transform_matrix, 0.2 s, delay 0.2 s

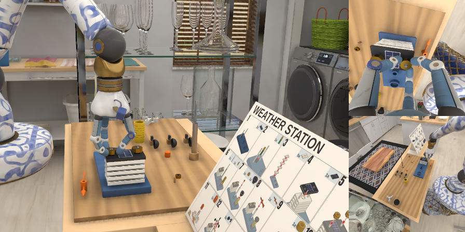R 375 -230 1000, 0 1 -100, -93 36 1, 22, tips 0 -21 146, 14 10 144, -12 15 145. Base. Camera 281 -1132 1336, 26 93 -27, 96 -26 3
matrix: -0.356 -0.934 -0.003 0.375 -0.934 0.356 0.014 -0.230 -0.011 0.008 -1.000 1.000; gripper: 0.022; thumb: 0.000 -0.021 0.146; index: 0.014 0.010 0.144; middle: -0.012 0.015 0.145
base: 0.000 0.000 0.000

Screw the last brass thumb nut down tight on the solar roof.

matrix: 0.229 -0.974 0.001 0.376 -0.973 -0.229 0.010 -0.229 -0.010 -0.004 -1.000 1.000; gripper: 0.026; thumb: 0.000 -0.024 0.146; index: 0.019 0.011 0.147; middle: -0.015 0.009 0.146
